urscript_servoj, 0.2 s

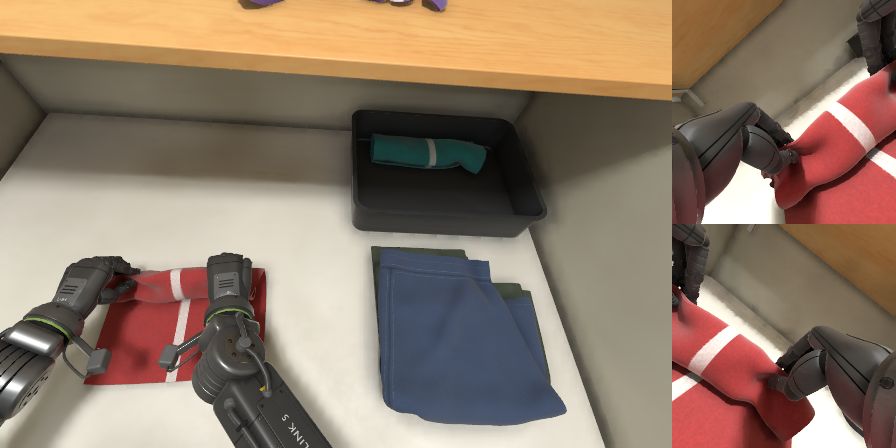R joints 4 15 -42 96 -34 -34 60, 494 -21 63, 46 19 -87, 86 15 49, 7, tips 14 23 104, 18 43 106, 2 42 108, -11 40 104, -24 40 92. L joints -12 10 -16 104 -20 -25 34, 482 133 63, 49 -12 -86, -87 2 -49, 4, tips 14 -26 104, 18 -43 106, 3 -42 108, -11 -39 103, -23 -40 92. Torso joints 841. Base. Camera 281 -183 590, 52 -5 -85, 2 -100 7
servoj([0.0709, 0.2703, -0.7408, 1.6814, -0.5887, -0.5986, 1.0409]) # right
rq_move(233) # right
set_thumb([0.014, 0.023, 0.104]) # right
set_index([0.018, 0.043, 0.106]) # right
set_middle([0.002, 0.042, 0.108]) # right
set_ring([-0.011, 0.040, 0.104]) # right
set_little([-0.024, 0.040, 0.092]) # right
servoj([-0.2108, 0.1757, -0.2876, 1.8150, -0.3508, -0.4412, 0.5974]) # left
rq_move(244) # left
set_thumb([0.014, -0.026, 0.104]) # left
set_index([0.018, -0.043, 0.106]) # left
set_middle([0.003, -0.042, 0.108]) # left
set_ring([-0.011, -0.039, 0.103]) # left
set_little([-0.023, -0.040, 0.092]) # left
set_torso([0.841])
set_base([0.000, 0.000, 0.0000])

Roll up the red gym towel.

servoj([-0.1164, 0.1585, -0.5834, 1.6552, -1.1888, -0.3570, 1.4044]) # right
rq_move(255) # right
set_thumb([0.019, 0.065, 0.081]) # right
set_index([0.014, 0.016, 0.090]) # right
set_middle([0.006, 0.026, 0.097]) # right
set_ring([-0.010, 0.039, 0.102]) # right
servoj([-0.3366, -0.0044, -0.1420, 1.7735, -0.5805, -0.0816, 0.6236]) # left
rq_move(255) # left
set_thumb([0.019, -0.066, 0.080]) # left
set_index([0.014, -0.016, 0.091]) # left
set_middle([0.005, -0.026, 0.098]) # left
set_ring([-0.010, -0.038, 0.102]) # left
set_little([-0.023, -0.041, 0.092]) # left
